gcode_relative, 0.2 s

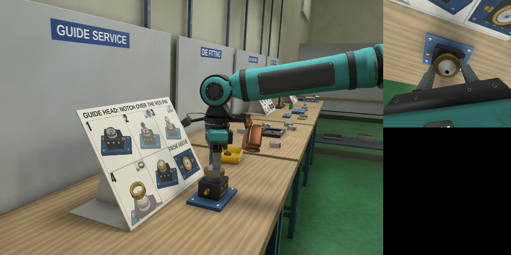R 500 213 88, 0 0 -100, 73 -68 0, 58. Camera 5 847 368, 67 -72 -20, -73 -68 3

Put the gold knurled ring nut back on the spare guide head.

G91 G1 X-0.3 Y0.0 Z-0.3 A-0.1 B0.1 C-3.9 S45.6
